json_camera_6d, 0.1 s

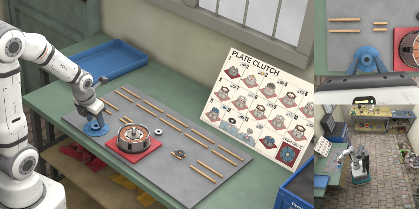R -225 60 1822, 15 64 76, 78 39 -48, 49. Base. Camera 1176, 5 -81 -59
{"arm": {"position": [-0.225, 0.060, 1.822], "rotation": [0.605, -0.663, 0.441, 0.783, 0.394, -0.482], "gripper": 0.049}, "base": [0.000, 0.000, 0.000]}

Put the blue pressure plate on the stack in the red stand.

{"arm": {"position": [-0.225, 0.069, 1.829], "rotation": [0.605, -0.663, 0.441, 0.783, 0.394, -0.482], "gripper": 0.049}, "base": [0.000, 0.000, 0.000]}
